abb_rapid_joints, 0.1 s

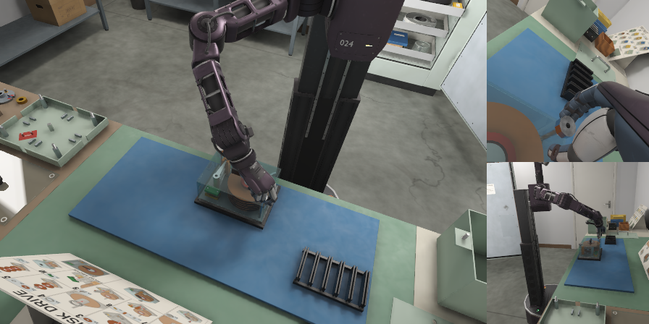R joints 76 55 -105 83 118 -35 -56, 506 -216 132, 1 -1 -100, 45 90 0, 33, tips 13 18 104, 20 62 106, 6 65 106, -8 33 55, -18 33 50. Torso joints 826. Base. Camera 995 -226 799, -67 -5 -74, -14 99 5
MoveAbsJ [76.1,55.1,-105.2,83.4,118.1,-35.3,-56.0], vmax, fine, tool0;
g_MoveTo 33.2;
Set_thumb [13.1,17.9,104.4];
Set_index [20.3,62.2,105.5];
Set_middle [6.3,65.1,105.9];
Set_ring [-8.5,33.3,55.4];
Set_little [-18.1,32.9,50.2];
Set_torso [825.8];
Set_base [0.0,0.0,0.0];

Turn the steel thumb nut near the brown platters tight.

MoveAbsJ [75.5,51.3,-103.4,78.0,119.2,-37.1,-57.0], vmax, fine, tool0;
g_MoveTo 29.5;
Set_thumb [12.7,18.2,104.2];
Set_index [20.3,59.9,105.0];
Set_middle [5.7,60.8,105.3];
Set_ring [-8.5,33.4,54.9];
Set_little [-17.9,32.9,50.2];
